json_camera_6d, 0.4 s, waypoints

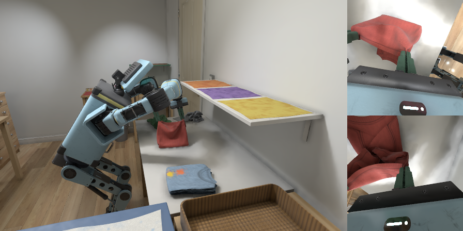R 56 13 1285, 24 95 20, 95 -27 12, 3. L -101 25 1268, 32 93 20, -93 35 -11, 2. Base. Camera 598, -1 -95 -33
{"right": {"position": [0.056, 0.013, 1.285], "rotation": [-0.171, -0.159, 0.972, 0.955, -0.270, 0.124], "gripper": 0.003}, "left": {"position": [-0.101, 0.025, 1.268], "rotation": [0.168, 0.151, -0.974, -0.932, 0.346, -0.107], "gripper": 0.002}, "base": [0.000, 0.000, 0.000]}

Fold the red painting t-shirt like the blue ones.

{"right": {"position": [0.052, 0.026, 1.328], "rotation": [-0.172, -0.189, 0.967, 0.955, -0.271, 0.117], "gripper": 0.005}, "left": {"position": [-0.105, 0.038, 1.311], "rotation": [0.166, 0.185, -0.969, -0.930, 0.356, -0.092], "gripper": 0.001}, "base": [0.000, 0.000, 0.000]}
